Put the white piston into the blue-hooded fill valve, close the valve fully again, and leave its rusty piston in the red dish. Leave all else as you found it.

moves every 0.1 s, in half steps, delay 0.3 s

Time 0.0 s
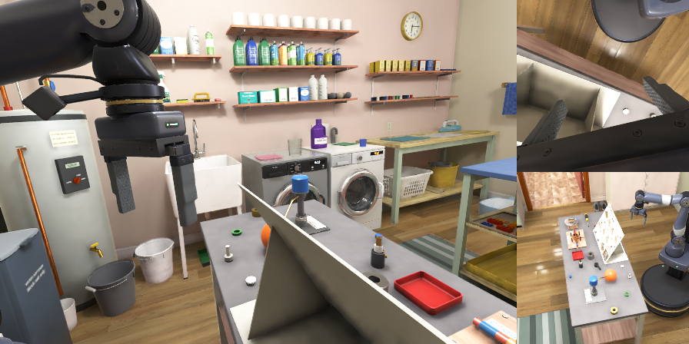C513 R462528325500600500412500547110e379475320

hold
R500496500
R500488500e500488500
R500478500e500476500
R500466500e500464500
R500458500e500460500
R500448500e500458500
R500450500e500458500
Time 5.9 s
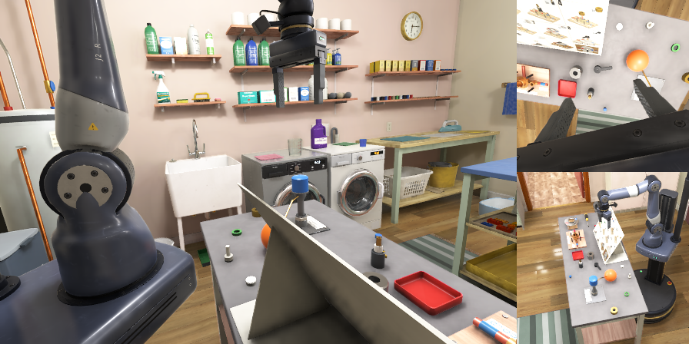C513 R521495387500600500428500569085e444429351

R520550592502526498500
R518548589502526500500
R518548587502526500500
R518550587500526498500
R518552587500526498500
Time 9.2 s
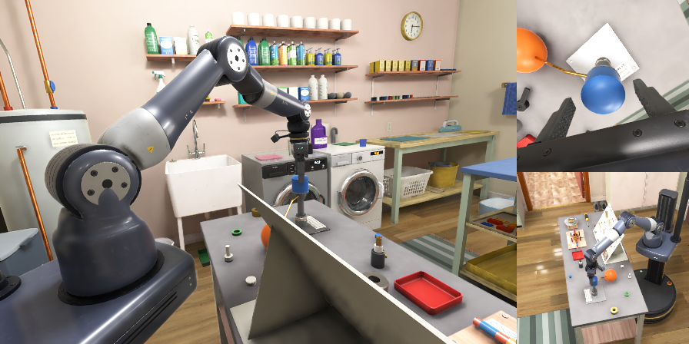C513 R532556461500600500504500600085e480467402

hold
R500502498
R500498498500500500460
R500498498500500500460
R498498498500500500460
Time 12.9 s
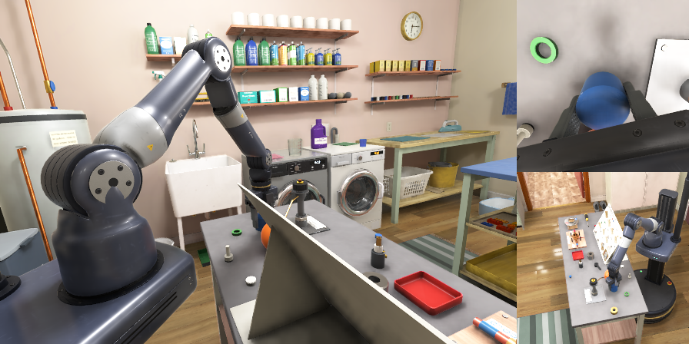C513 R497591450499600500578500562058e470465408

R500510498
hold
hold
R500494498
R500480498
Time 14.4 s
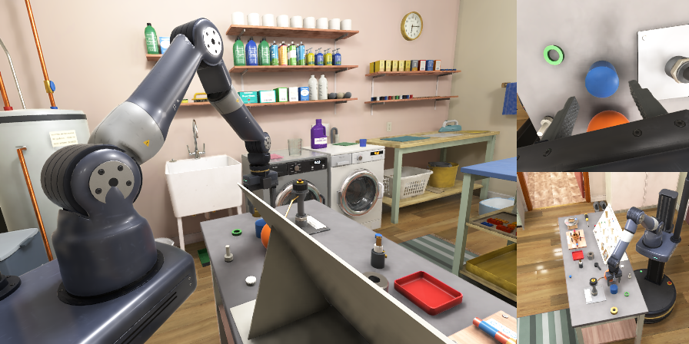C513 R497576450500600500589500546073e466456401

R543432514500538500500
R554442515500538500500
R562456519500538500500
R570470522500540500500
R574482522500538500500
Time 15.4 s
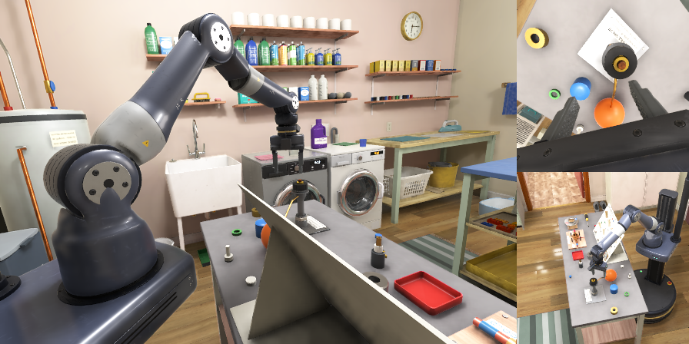C513 R523548459500600500597500475073e474458398

hold
hold
hold
R498526500
R500552498
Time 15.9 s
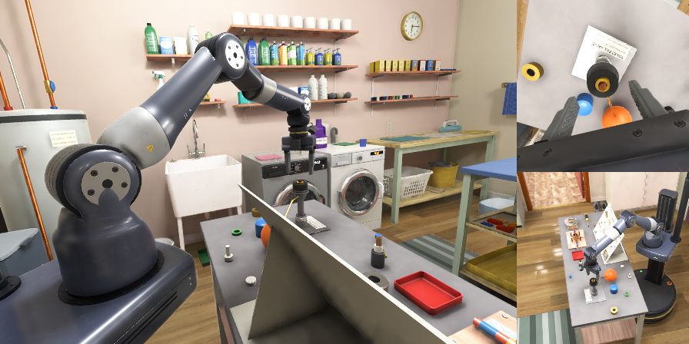C513 R532550461499600499588500452073e479465401

R500554498
R498542498502500498500
R498528498
R498518498
R500508498
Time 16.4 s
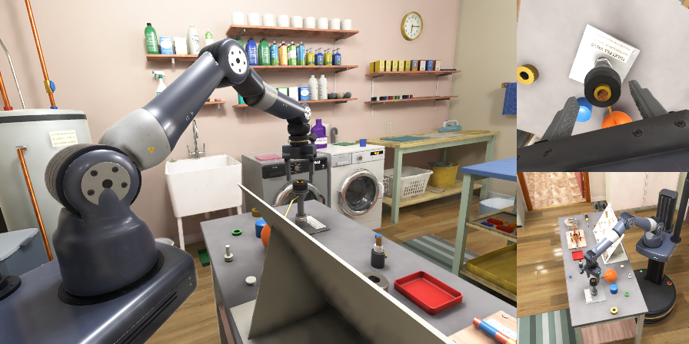C513 R532558461500600499588500452073e481468403

hold
hold
R498498498500500500460
R498498498500500500460
R498498500500500500460
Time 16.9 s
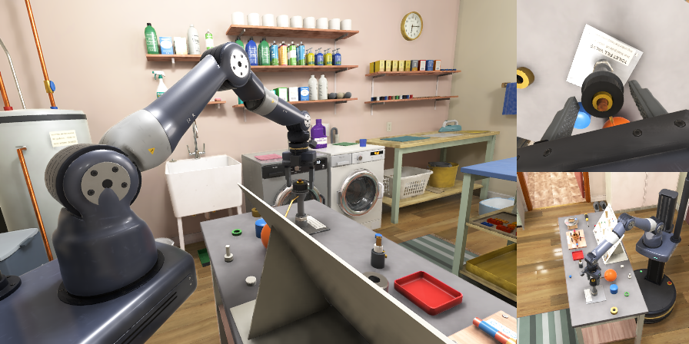C513 R532563461500600500588500452073e481470403

R500498500500500500460
R500500498500500500460
R500500498500500500490
R500500498500474500490
R500500498500430500490
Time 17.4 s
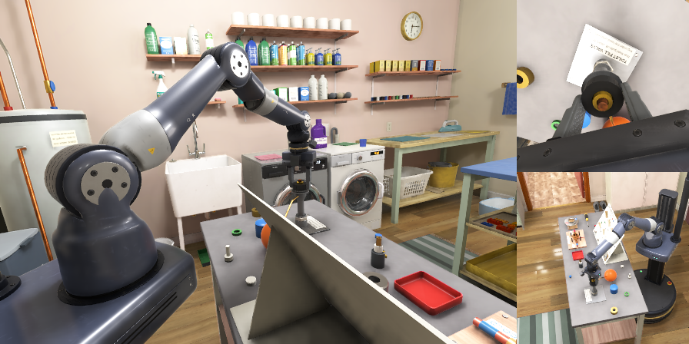C513 R532563461500600500588500452051e481470404

R500500500500400500500
R498500500500390500500
R498498500500388500500
R498500500500386500500
R498500500500388500500
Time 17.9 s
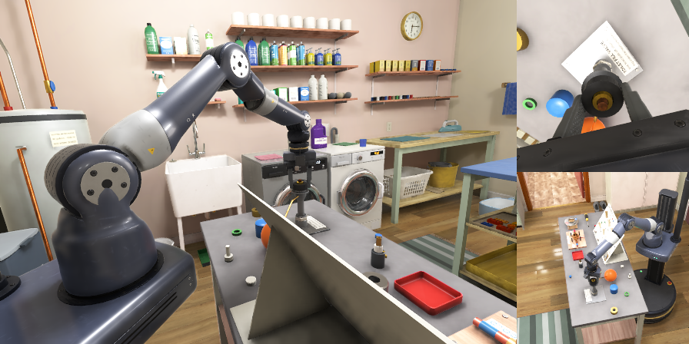C513 R532563461500600500600500504051e481470404

R498500498500388500500
R498500498500386500500
R496498497500388500500
R496498497500388500500
R496498497500388500500
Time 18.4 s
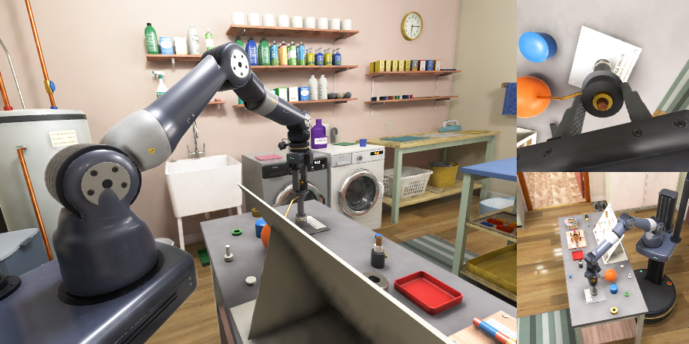C513 R532563461500600500547500588051e481470404

R496500497500386500500
R496500497500386500500
R497500495500388500500
R497498495500388500500
R497498495500388500500
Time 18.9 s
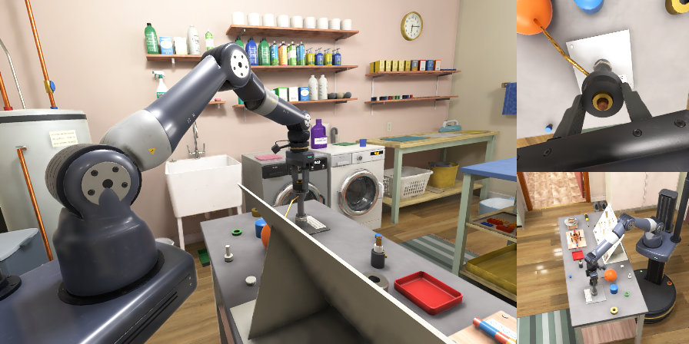C513 R532563462500600500447500584051e481470404

R497498495500388500500
R499500496500390500500
R499500496500388500500
R499498496500386500500
R499498496500390500500
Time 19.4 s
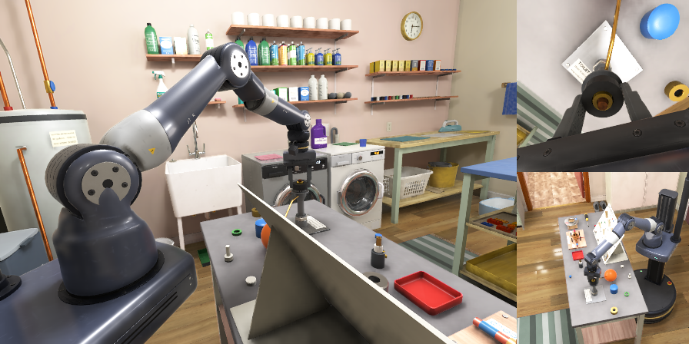C513 R532563462500600500400500497051e481470404

R499496496500388500500
R501496496500388500500
R501496496500388500500
R501494496500388500500
R501494496500388500500
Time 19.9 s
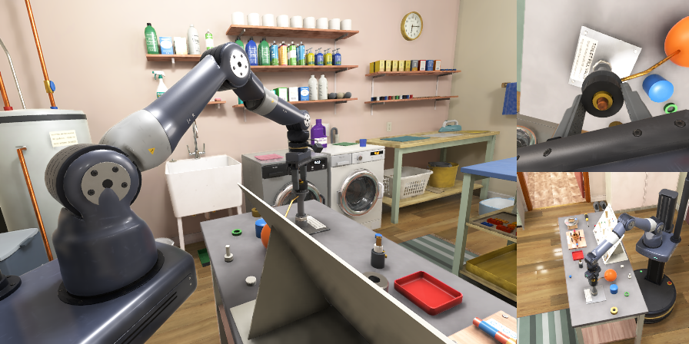C513 R532562462500600500452500412051e481470404

R500492498500388500500
R500492498500414500500
R500492498500458500500
R500492498500488500500
hold
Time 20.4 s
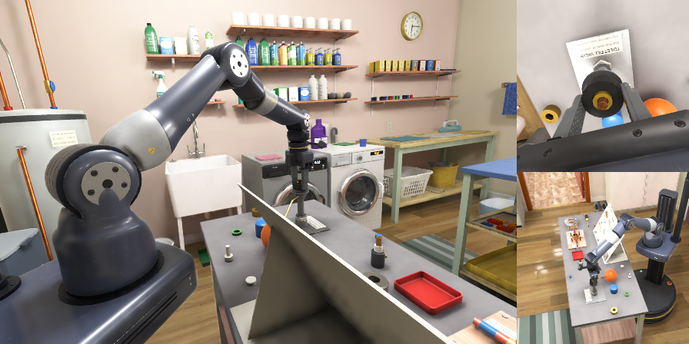C513 R532562461500600500550500414051e481469403

hold
R500492498500500500510
hold
hold
hold
R498502498500524500500
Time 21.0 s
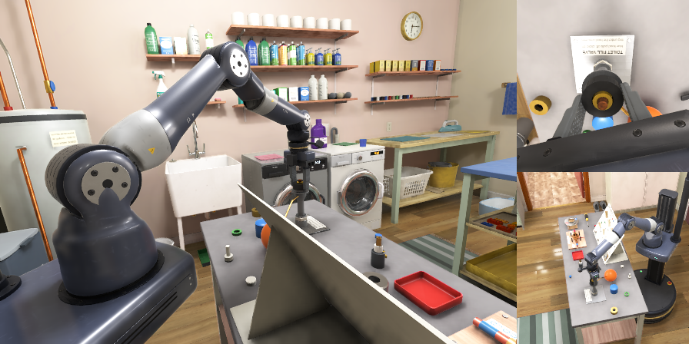C513 R532562461500600500559500419052e481469403

R498502498500568500500
R498500498500600500500
R498500498500610500500
R498500498500612500500
R498498500500612500500
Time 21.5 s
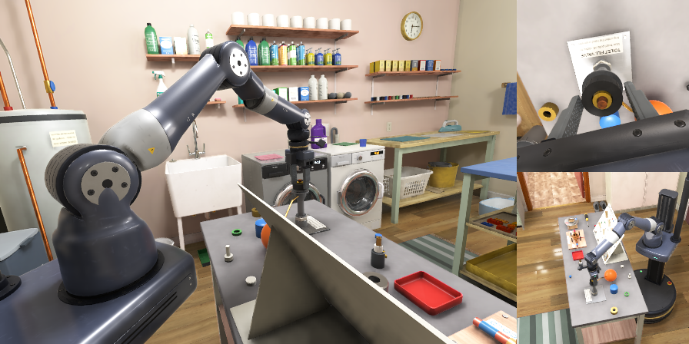C513 R532562461500600500539500408061e481469403

R500498500500612500500
R500500498500612500500
R498500498500610500500
R498500498500612500500
R498498498500612500500
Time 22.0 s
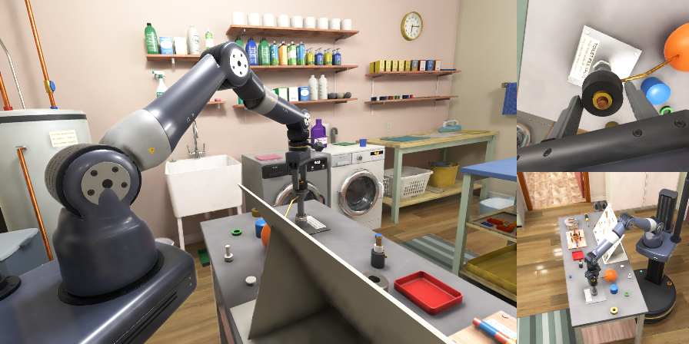C513 R532562462500600500440500420061e481469403

R500498498500612500500
R500498498500614500500
R498500498500610500500
R498500498500612500500
R498498498500610500500
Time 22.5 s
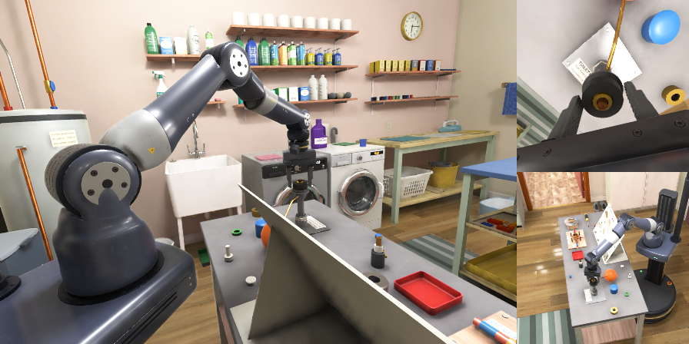C513 R532562461500600500401500512061e481469403

R500498498500610500500
R500500498500612500500
R500500500500612500500
R498498500500612498500
R498498498500610498500
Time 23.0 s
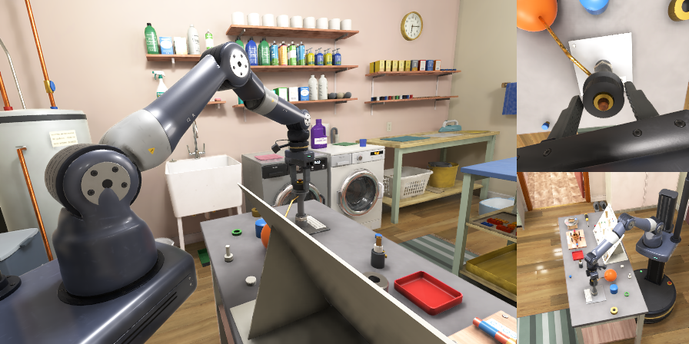C513 R532562461500600500460500592061e481470403

R498498498500612500500
R500500498502612500500
R500500498500614500500
R498498498500612500500
R498498498500612500500
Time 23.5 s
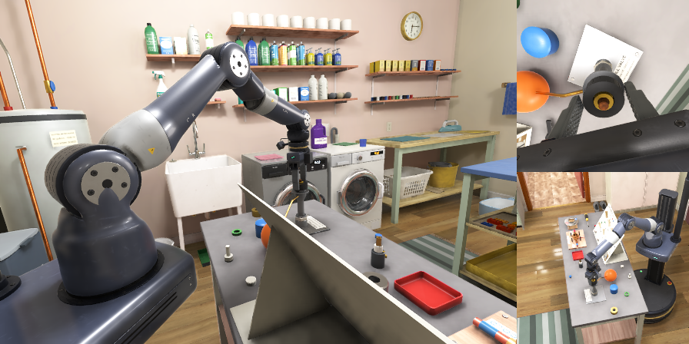C513 R532562461500600500558500581061e481470404

R498500498500612500500
R500500498500612500500
R500500500500588498500
R498498500500542498500
R498498498500510500500
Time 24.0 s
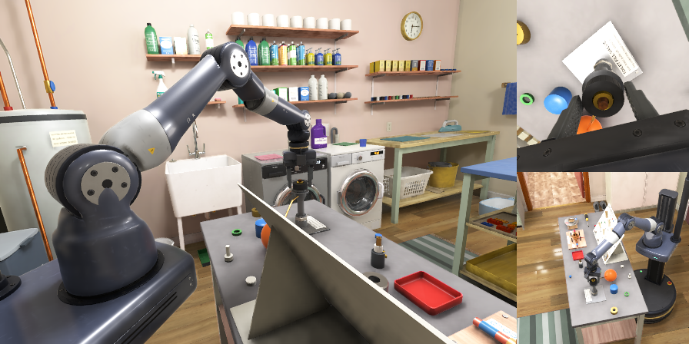C513 R532562461500600500600500490061e481470403

hold
R500498498500500500460
R498498500500500500460
R498498498500500500460
R498498498500500500490
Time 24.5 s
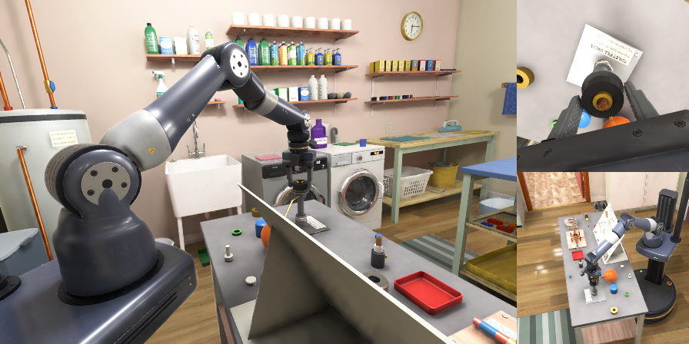C513 R532563461500600500588500452061e481470403

R498498498500474500490
R498498498500430500490
R498498498500400500500
R498498498500390500500
R498498498500388500500
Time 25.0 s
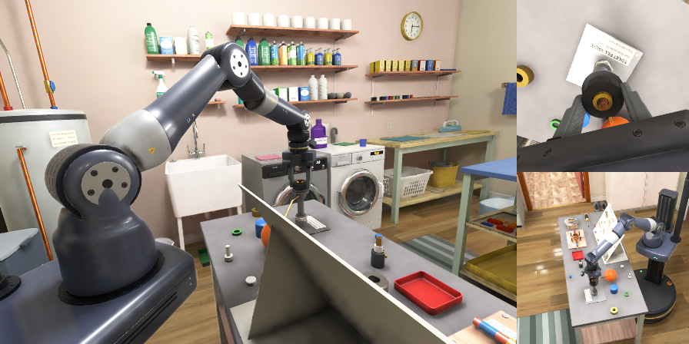C513 R532563461500600500591500458051e481470403

R498498498500388500500
R498498498500388500500
R498498498500386500500
R498498498500388500500
R498498498500388500500
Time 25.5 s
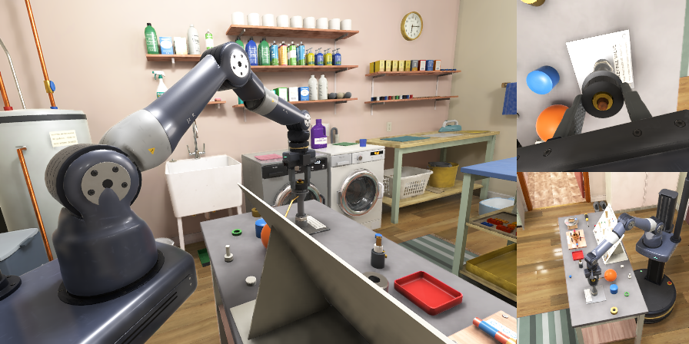C513 R532562461500600500585500553051e481470403

R496498497500386500500
R496498497500388500500
R496498497500388500500
R496498497500388500500
R497498495500388500500
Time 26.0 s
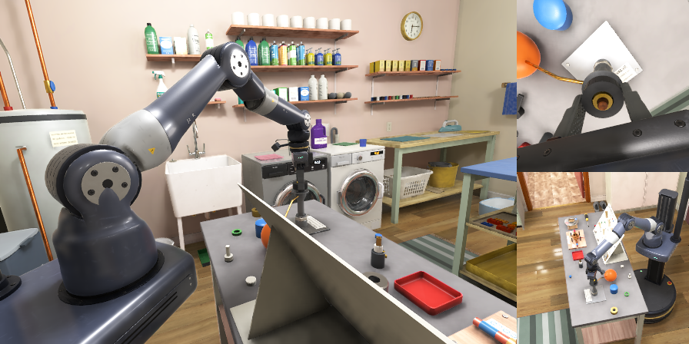C513 R532562462500600500496500600051e481470403

R497498495500388500500
R499498496500388500500
R499498496500388500500
R499498496500388500500
R499498496500388500500
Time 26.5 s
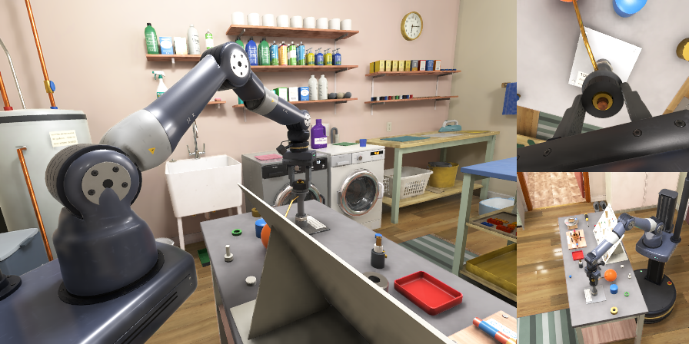C513 R532562462500600500412500547051e481469403

R499498496500390500500
R499496496500390500500
R499496496500388500500
R499494496500386500500
R499494496498388500500
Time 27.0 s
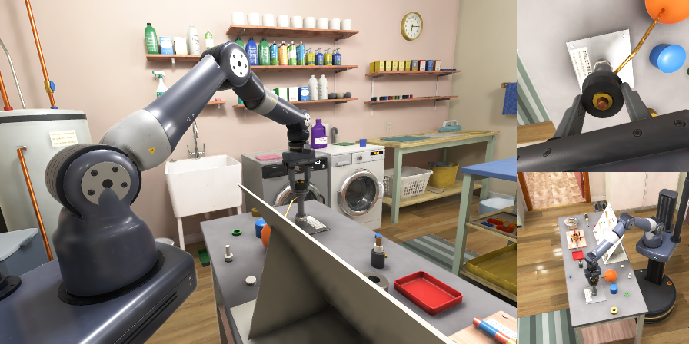C513 R532562462500600501415501447051e481469403

R501494496500388500500
R501492496500390500500
R501492496500390500500
R500492498500412500500
R500492498500458498500
